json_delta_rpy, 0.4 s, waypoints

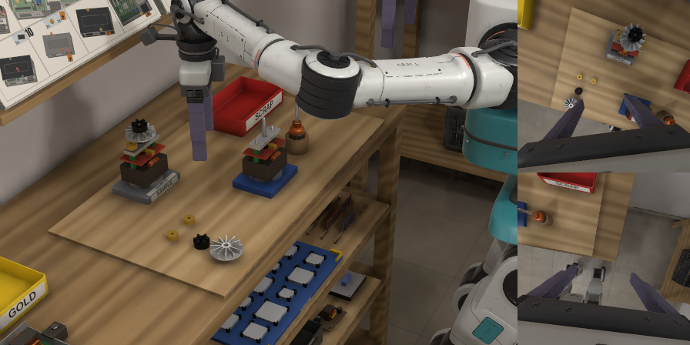R 355 -153 204, 0 0 -100, 0 -100 0, 128. L 532 380 171, 0 0 -100, 41 -91 0, 95. Base. Camera -199 1517 955, 40 -74 -54, -89 -46 -3

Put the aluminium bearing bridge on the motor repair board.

{"right": {"position": {"x": 0.1, "y": 0.3, "z": 0.5}, "rotation": {"roll": 0.0, "pitch": -0.1, "yaw": 0.0}}, "left": {"position": {"x": -42.4, "y": -134.2, "z": 21.3}, "rotation": {"roll": 0.0, "pitch": 0.4, "yaw": -23.1}}, "base": {"forward": -0.2, "left": 0.0, "turn_left": 0.0}}
